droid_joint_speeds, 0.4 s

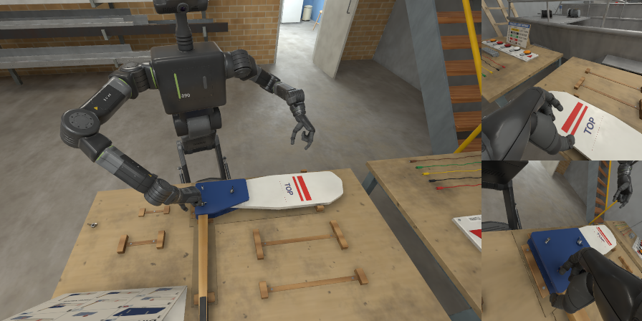R joints 88 32 -127 84 -38 44 85, 404 -119 85, -1 0 -100, -39 92 0, 25, tips 15 18 125, 15 71 125, 6 43 74, -10 40 66, -21 39 59. L joints -41 43 40 132 51 -55 59, 328 411 214, 37 -46 -81, -77 -64 1, 32, tips 15 -14 124, 15 -79 125, 6 -44 75, -10 -41 66, -21 -39 60. Torso joints 365. Base. Camera 968 -92 863, -68 23 -70, 32 95 0

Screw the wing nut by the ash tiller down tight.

[0.02, -0.18, -0.01, 0.07, -0.02, -0.15, 0.19, 0.73, 0.000, 0.000, 0.000, 0.000, 0.006, 0.000, 0.000, 0.000, 0.000, 0.000, 0.000, 0.000, 0.000, 0.000, 0.000, 0.00, 0.00, 0.00, 0.00, 0.00, 0.00, 0.00, 0.67, 0.000, 0.000, 0.000, 0.000, 0.000, 0.000, 0.000, 0.000, 0.000, 0.000, 0.000, 0.000, 0.000, 0.000, 0.000, 0.000, 0.000, 0.000, 0.000]
